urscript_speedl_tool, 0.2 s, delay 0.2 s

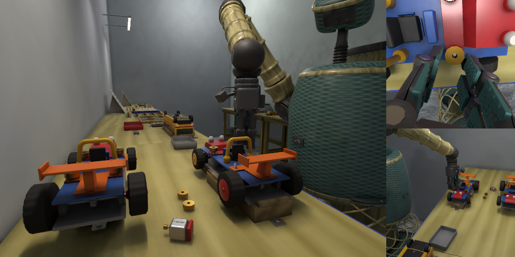R 144 140 580, -1 100 0, 6 0 100, 32. Camera 246, 0 18 98, 100 0 0

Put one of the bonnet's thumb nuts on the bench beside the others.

speedl(in_tool([-0.002, 0.003, 0.003, 0.00, 0.00, 0.00]), a=5)
rq_move(230)
